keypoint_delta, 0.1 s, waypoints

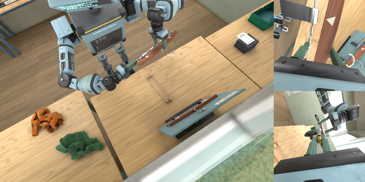R -111 792 582, 73 0 68, 3 -100 -3, 17. L 61 782 700, 14 98 -15, 67 -21 -71, 68. Base. Camera 1074, -11 90 43, 99 12 0

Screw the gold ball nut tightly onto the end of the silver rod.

R502500500496481503502518497 L500498500473509527526492471 B500500500
